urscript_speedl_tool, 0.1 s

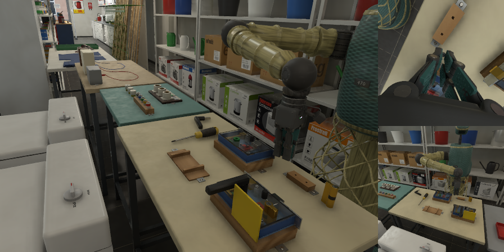R 290 370 673, 0 100 0, -72 -1 -70, 8. Camera 452, 1 40 92, 100 -2 0

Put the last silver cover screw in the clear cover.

speedl(in_tool([-0.073, 0.030, -0.044, 0.00, 0.02, -1.60]), a=5)
rq_move(255)
